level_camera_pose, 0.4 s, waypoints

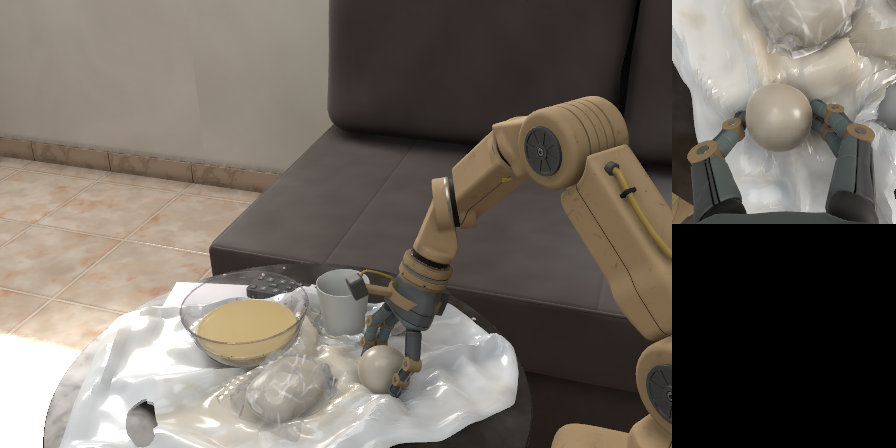R 35 633 806, -37 92 -13, -32 0 95, 56, tips 0 -40 122, 10 30 123, -10 30 123. Camera 1164, -2 47 88, 100 4 0
R509658452463592487468500595056t500500500i500500500m500500500

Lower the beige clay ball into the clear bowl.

R509658452463592487467500594053t500501500i500495500m500501500
